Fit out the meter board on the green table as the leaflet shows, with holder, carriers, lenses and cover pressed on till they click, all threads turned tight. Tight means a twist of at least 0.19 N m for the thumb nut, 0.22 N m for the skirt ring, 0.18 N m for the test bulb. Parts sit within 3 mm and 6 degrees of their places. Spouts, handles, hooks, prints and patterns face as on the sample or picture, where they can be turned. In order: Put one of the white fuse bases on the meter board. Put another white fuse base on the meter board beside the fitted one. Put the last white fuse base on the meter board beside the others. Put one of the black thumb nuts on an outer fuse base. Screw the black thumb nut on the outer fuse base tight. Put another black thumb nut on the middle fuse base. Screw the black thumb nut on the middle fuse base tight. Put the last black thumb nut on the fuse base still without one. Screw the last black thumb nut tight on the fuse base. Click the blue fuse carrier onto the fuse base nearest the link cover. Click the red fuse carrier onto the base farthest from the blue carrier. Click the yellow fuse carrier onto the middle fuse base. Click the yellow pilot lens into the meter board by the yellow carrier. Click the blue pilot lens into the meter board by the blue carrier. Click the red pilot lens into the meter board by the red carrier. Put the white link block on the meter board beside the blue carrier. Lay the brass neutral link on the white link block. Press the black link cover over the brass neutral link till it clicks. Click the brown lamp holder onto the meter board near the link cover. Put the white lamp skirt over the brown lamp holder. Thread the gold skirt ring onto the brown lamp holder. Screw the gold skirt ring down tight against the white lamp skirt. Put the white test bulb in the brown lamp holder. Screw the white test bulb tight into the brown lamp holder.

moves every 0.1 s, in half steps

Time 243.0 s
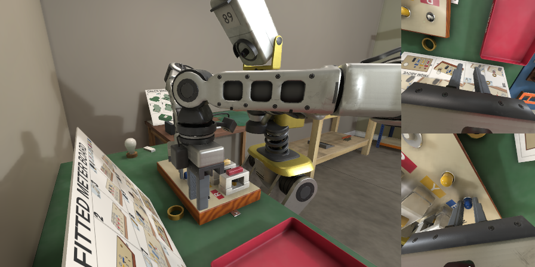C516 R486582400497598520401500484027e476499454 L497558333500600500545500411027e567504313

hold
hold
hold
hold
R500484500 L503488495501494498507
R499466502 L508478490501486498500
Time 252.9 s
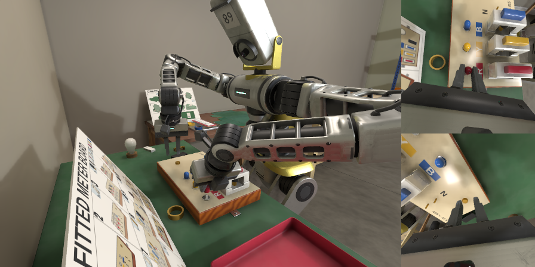C516 R473568419497598520401500484026e470489475 L502576372480581555594500533017e577516313

hold
hold
hold
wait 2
L498506499
L498512499
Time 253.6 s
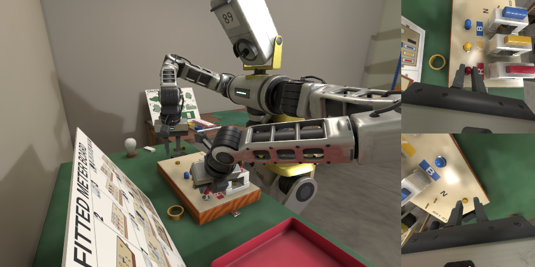C516 R473568419497598520401500484026e470489475 L502577372480581555594500534017e577516313

L500512500
L500510500
L500510500
L500510500
L500510500
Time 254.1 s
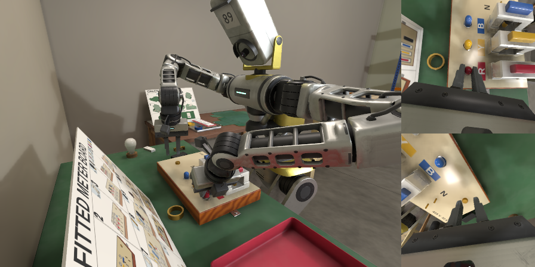C516 R473568419497598520401500484026e470489475 L502580372480581555594500533017e577516313

L498508499
L498506499
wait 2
L500508500
L501514498498500499500
L501520498
L501524498
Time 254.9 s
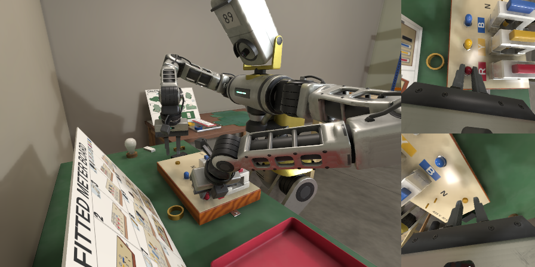C516 R473568419497598520401500484026e470489475 L502580372480581556594500533017e576516313

hold
hold
L499516497
L499510497
L499508497
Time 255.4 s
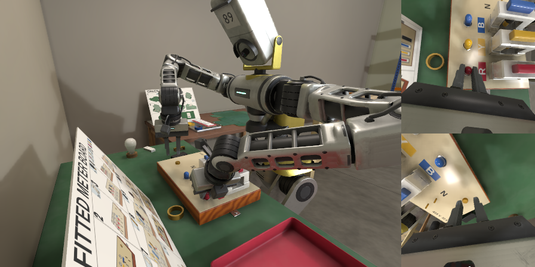C516 R473568419497598520401500484026e470489475 L502580372480581556594500533017e576517313

hold
L499508497498500499500
hold
hold
L499504497
L499500497
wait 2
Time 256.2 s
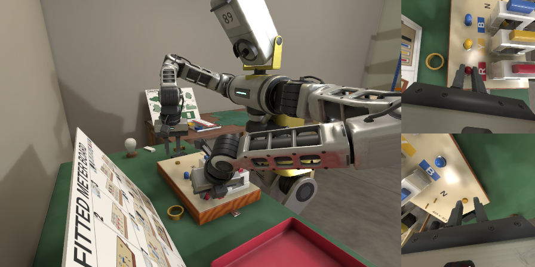C516 R473568419497598520401500484026e470489475 L502580372481581556594500533017e576517313

L499500497498500499510
hold
hold
hold
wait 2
R495482509500494500516 L500484500
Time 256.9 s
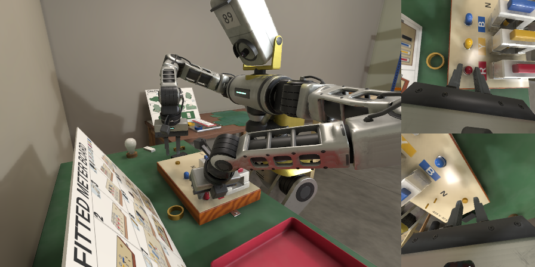C516 R473568419497598520401500484026e470489475 L502580372481581555594500533027e576516313

R486466525497488501500 L501464503
R468466553494482499500 L502446505
R451478580494478499500 L503438511
R442494596495476497500e494498613 L504454518
R443504599495474497500e500506612 L506478522
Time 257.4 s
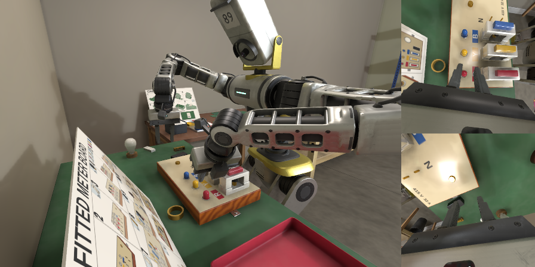C516 R462562438495599515406500466042e469486495 L503568375481581555594500533027e578515313

R442510596493474496500e506514609 L506494515
R442514596493474496500 L502498505
R443518599495474497500
R444520597495474497500
R444522597495474497500
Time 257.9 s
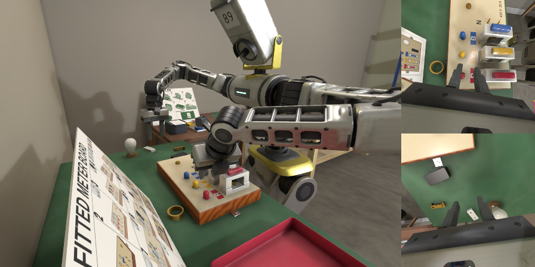C516 R447566463495600507417500444042e473493523 L503567376481581555594500533027e577515313

R443524594495476497500
R443528594496476495500e530526562
R446534594496474495500
R451546585496474495500
R459558574496476495500
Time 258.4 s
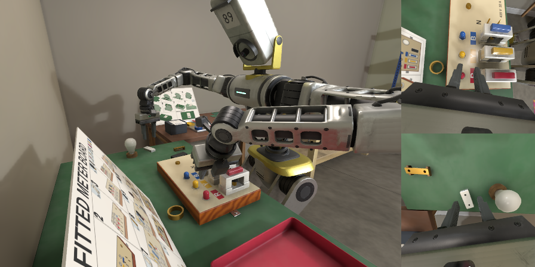C516 R433576487499600501431500427042e479501539 L503567376481581555594500533027e577515313

R474560547497482496500
R489550519498490499500
R497530501
R499512497500498500500
hold
